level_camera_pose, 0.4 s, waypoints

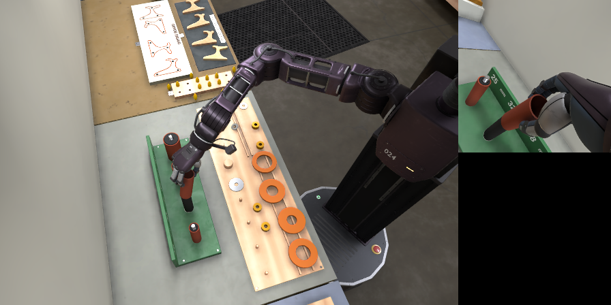R -113 820 419, -11 99 -12, -75 -16 -64, 33, tips 13 16 105, 20 62 106, 5 62 105, -8 34 53, -18 33 48. Base. Camera 1028, 1 85 52, 100 -1 0
R472705355489599488425484436033t500500500i500500500m500500500r500500500l500500500 B500500500

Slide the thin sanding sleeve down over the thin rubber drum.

R469706353497600495424495435030t500503500i500498500m500499500
